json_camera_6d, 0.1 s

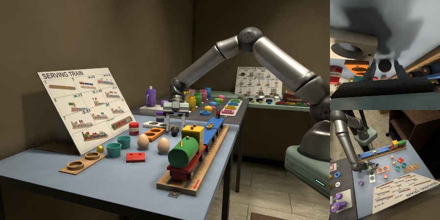R 41 83 1068, -7 88 -48, 99 3 -11, 52. Camera 318, 1 -98 -20
{"arm": {"position": [0.041, 0.083, 1.068], "rotation": [0.081, 0.483, 0.872, 0.994, 0.026, -0.107], "gripper": 0.052}}

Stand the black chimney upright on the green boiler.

{"arm": {"position": [0.041, 0.083, 1.068], "rotation": [0.081, 0.482, 0.872, 0.994, 0.027, -0.107], "gripper": 0.027}}
